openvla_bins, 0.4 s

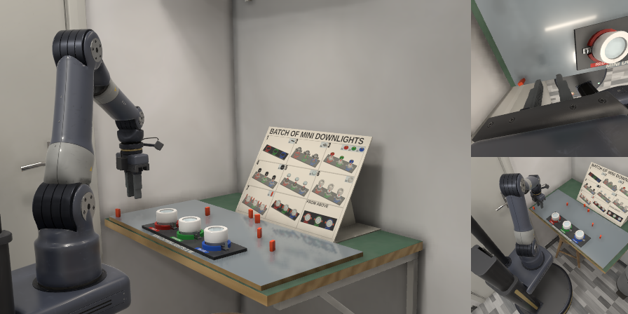R -300 108 1631, 3 99 15, 66 9 -74, 30. Base. Camera 453, -3 -99 -16

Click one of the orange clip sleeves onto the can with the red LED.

83 141 169 127 119 126 69 128 128 128
